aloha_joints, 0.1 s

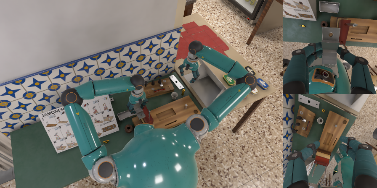R joints 104 103 -76 111 -67 99 7, 359 -398 347, 1 1 -100, -90 -43 -1, 52, tips 0 -35 145, 12 34 146, -12 34 146. L joints 124 36 -79 109 -61 83 8, 296 -43 321, -1 1 -100, 2 -100 -1, 32, tips 0 25 145, 12 -24 146, -12 -24 146. Torso joints 482. Base. Camera -273 183 1336, 52 -23 -82, -41 -91 -1
[2.173, 0.624, -1.387, 1.898, -1.071, 1.441, 0.146, 0.25, 0.000, 0.025, 0.145, 0.012, -0.024, 0.146, -0.012, -0.024, 0.146, 1.809, 1.790, -1.334, 1.931, -1.171, 1.720, 0.123, 0.41, 0.000, -0.035, 0.145, 0.012, 0.034, 0.146, -0.012, 0.034, 0.146, 0.482, 0.000, 0.000, 0.000]

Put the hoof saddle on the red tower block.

[2.173, 0.611, -1.387, 1.880, -1.072, 1.443, 0.141, 0.14, 0.000, 0.000, 0.135, 0.012, -0.005, 0.140, -0.012, -0.004, 0.139, 1.808, 1.790, -1.334, 1.931, -1.171, 1.719, 0.122, 0.41, 0.000, -0.035, 0.145, 0.012, 0.034, 0.146, -0.012, 0.034, 0.146, 0.482, 0.000, 0.000, 0.000]
